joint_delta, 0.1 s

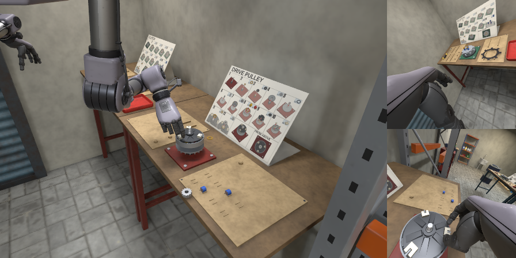R joints -9 -7 88 -31 -107 163, 255 -323 114, 14 -21 -97, -93 -36 -5, 11, tips 15 28 124, 22 64 126, 5 44 72, -11 41 63, -27 38 58. L joints 21 21 80 23 -65 -4, 593 425 260, 0 0 -100, -100 0 0, 96, tips 15 12 123, 26 -105 124, 5 -106 125, -16 -106 122, -40 -102 103. Torso joints 742. Base. Camera -541 -424 594, 86 5 -50, 6 -100 0

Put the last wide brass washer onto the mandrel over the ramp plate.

R500500502499499499517t500484503i502519503m500500502r500500501l500500501 B500500500
